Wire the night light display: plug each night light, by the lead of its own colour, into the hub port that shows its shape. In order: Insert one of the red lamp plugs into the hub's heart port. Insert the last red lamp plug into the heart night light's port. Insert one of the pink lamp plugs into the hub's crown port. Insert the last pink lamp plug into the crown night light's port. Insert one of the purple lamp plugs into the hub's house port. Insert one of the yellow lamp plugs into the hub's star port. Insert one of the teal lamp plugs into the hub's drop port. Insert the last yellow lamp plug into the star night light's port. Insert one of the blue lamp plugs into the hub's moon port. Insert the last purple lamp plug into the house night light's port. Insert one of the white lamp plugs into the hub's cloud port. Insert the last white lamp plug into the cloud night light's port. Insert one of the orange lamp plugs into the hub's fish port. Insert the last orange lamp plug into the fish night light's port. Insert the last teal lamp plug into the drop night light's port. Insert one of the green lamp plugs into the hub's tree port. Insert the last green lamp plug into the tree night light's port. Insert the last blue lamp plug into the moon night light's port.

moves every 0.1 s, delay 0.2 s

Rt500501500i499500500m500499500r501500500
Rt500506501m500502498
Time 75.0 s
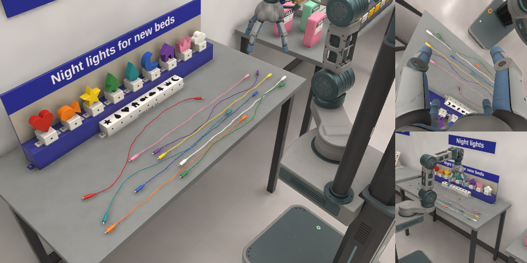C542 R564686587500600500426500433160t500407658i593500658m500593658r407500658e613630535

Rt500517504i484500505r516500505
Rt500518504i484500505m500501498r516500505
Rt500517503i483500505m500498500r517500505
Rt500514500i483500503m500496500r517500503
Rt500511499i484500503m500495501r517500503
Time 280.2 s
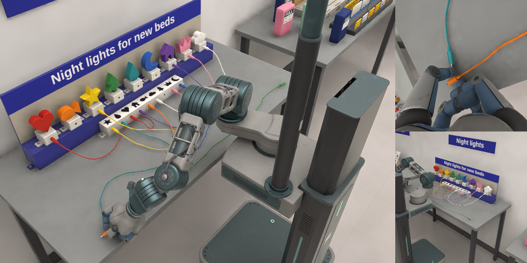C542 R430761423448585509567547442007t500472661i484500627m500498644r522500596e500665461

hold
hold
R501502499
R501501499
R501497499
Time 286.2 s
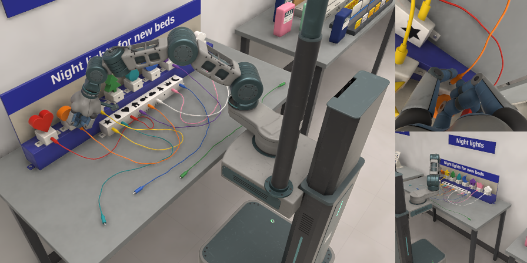C542 R388734518458591496439469427004t500475661i484500627m500498644r522500596e485656526

R499500502
hold
hold
R500500500
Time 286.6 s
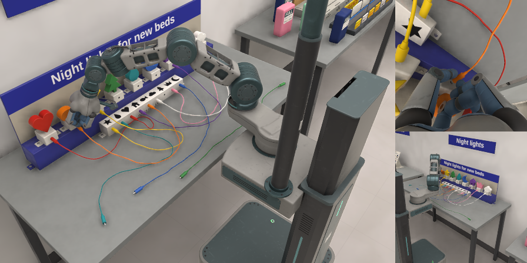C542 R388734519458591496439469427003t500476661i484500627m500498644r522500596e485657526

hold
hold
R499500499e500503500
R499499498e500504500
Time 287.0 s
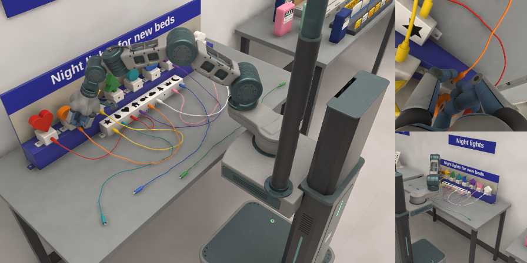C542 R387734519458591496439469427003t500476661i484500627m500498644r522500596e485657526

hold
hold
hold
Rt500499497
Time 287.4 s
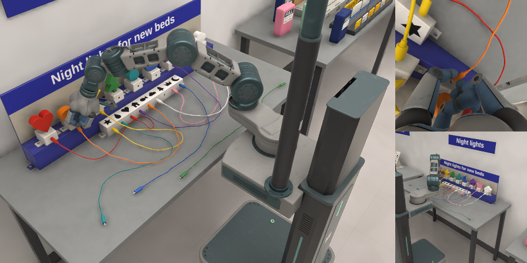C542 R387733518458591496439469427003t500476661i484500627m500498644r522500596e485658526

R500500500t500491497
hold
Rt500487499
hold
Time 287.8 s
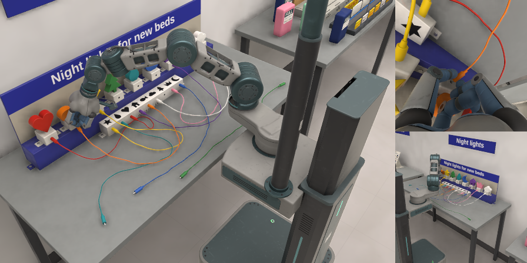C542 R387734518458591496439469427005t500474658i484500627m500498644r522500596e485658526

hold
hold
Rt500499500
hold
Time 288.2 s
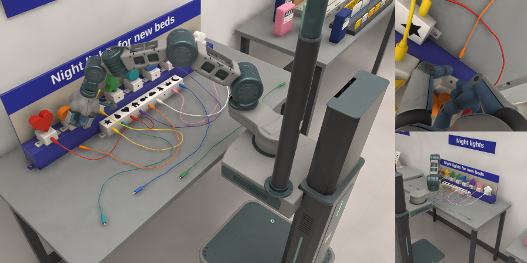C542 R387734518458591496439469427017t500462657i484500627m500498644r522500596e484658526

hold
hold
R503496497
R506491494
